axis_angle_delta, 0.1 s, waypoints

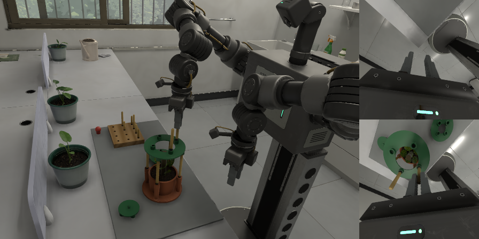R 473 -52 303, 0 0 -100, -64 -77 0, 9. L 390 200 247, 0 0 -100, -87 -50 0, 30. Base. Camera 814 666 773, -38 -78 -49, -92 39 8

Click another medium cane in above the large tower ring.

right position: 0.0 0.0 -0.1; rotation: 0.33 -0.94 -0.05 0.3; gripper: 0.0
left position: 0.0 0.0 0.0
base: 0.1 0.0 0.0
